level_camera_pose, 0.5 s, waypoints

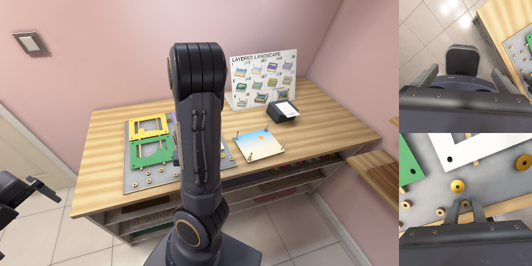R -46 671 387, 0 100 0, 100 0 1, 25. L -361 400 105, 0 100 0, 43 0 90, 110. Base. Head -64 48. Camera 692, 0 74 67, 100 0 0
R488668347500600500600500501025 L410600276500600500543500590110 B500500500 E500500

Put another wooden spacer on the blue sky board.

R488668347500600499600500501000 E501500
